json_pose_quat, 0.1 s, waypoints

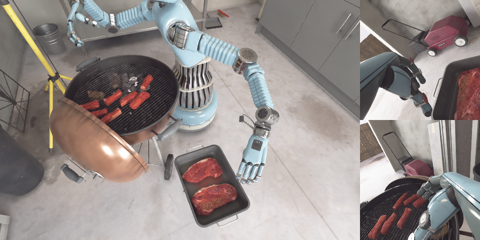R 583 30 886, -64 51 -57, 69 71 -15, 108, tips 16 23 126, 25 155 127, 7 155 127, -11 156 122, -28 156 103. L 114 820 625, 1 13 -99, -73 -68 -10, 52, tips 16 -55 128, 25 -123 127, 6 -123 127, -11 -125 122, -28 -127 106. Camera 472 1010 1383, -21 -56 -80, -94 34 1
{"right": {"position": [0.583, 0.030, 0.886], "rotation": [0.450, -0.366, -0.807, -0.113], "gripper": 0.108, "thumb": [0.016, 0.023, 0.126], "index": [0.025, 0.155, 0.127], "middle": [0.007, 0.155, 0.127], "ring": [-0.011, 0.156, 0.122], "little": [-0.028, 0.156, 0.103]}, "left": {"position": [0.114, 0.820, 0.625], "rotation": [0.062, -0.916, 0.395, 0.023], "gripper": 0.052, "thumb": [0.016, -0.055, 0.128], "index": [0.025, -0.123, 0.127], "middle": [0.006, -0.123, 0.127], "ring": [-0.011, -0.125, 0.122], "little": [-0.028, -0.127, 0.106]}}

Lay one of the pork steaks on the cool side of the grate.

{"right": {"position": [0.583, 0.030, 0.885], "rotation": [0.448, -0.366, -0.808, -0.116]}, "left": {"position": [0.170, 0.815, 0.550], "rotation": [0.074, -0.952, 0.297, -0.017], "thumb": [0.016, -0.055, 0.127], "index": [0.025, -0.124, 0.127]}}
